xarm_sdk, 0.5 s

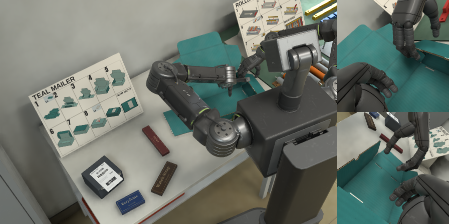R 492 -168 130, 0 3 -100, 9 100 3, 54, tips 12 6 104, 18 73 106, 3 73 106, -10 72 102, -23 75 91. L 456 -45 139, -8 -11 -99, -95 32 4, 38, tips 12 -15 105, 18 -65 105, 4 -65 105, -10 -65 103, -24 -66 92. Base. Camera -549 598 1391, 61 -22 -76, -39 -92 -5
right.set_servo_cartesian([491.6, -167.9, 129.6, 178.1, -0.3, 175.0])
right.set_gripper_position(566)
right.move_thumb(12.3, 6.4, 104.4)
right.move_index(17.8, 72.7, 105.6)
right.move_middle(3.0, 72.7, 105.7)
right.move_ring(-10.5, 72.4, 102.3)
right.move_little(-23.4, 75.1, 91.4)
left.set_servo_cartesian([456.2, -45.2, 138.5, 177.5, -7.2, -108.3])
left.set_gripper_position(396)
left.move_thumb(12.2, -14.6, 104.7)
left.move_index(17.7, -64.7, 105.4)
left.move_middle(3.5, -64.9, 105.1)
left.move_ring(-10.5, -64.7, 102.5)
left.move_little(-23.6, -65.9, 92.4)
base.move(0.0, 0.0, 0.0)

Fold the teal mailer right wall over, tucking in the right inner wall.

right.set_servo_cartesian([491.6, -146.6, 146.5, 159.2, -0.1, 168.0])
right.set_gripper_position(607)
right.move_thumb(12.4, 3.9, 104.3)
right.move_index(17.8, 74.5, 105.5)
right.move_middle(3.0, 74.6, 105.6)
right.move_ring(-11.0, 75.1, 102.2)
right.move_little(-23.6, 76.6, 91.0)
left.set_servo_cartesian([538.4, 50.3, 117.7, 176.8, -1.1, -94.3])
left.set_gripper_position(850)
left.move_thumb(12.3, 20.3, 97.8)
left.move_index(17.8, -98.8, 98.5)
left.move_middle(3.4, -99.2, 99.4)
left.move_ring(-10.5, -96.5, 98.6)
left.move_little(-23.6, -97.0, 78.9)
base.move(0.0, 0.1, 0.0)
